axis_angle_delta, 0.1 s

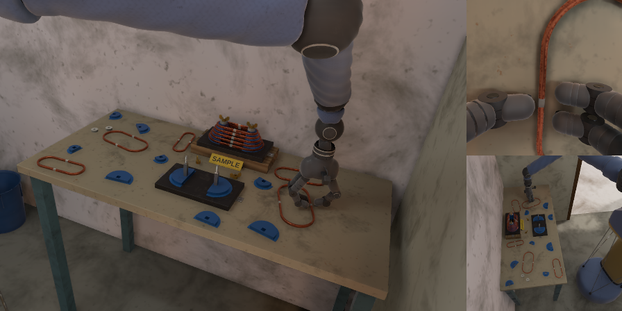R 488 -938 11, 0 0 -100, -2 100 0, 17, tips 0 -20 159, 15 19 160, -15 19 160. Base. Camera -435 -689 702, 86 0 -51, 5 -99 9

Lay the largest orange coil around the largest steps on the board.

position: 0.2 -0.2 -1.1; rotation: -0.71 -0.71 0.02 0.4; gripper: 1.6; thumb: 0.0 0.1 -0.1; index: 0.0 0.0 0.0; middle: 0.0 0.0 0.0
base: 0.0 0.0 0.0
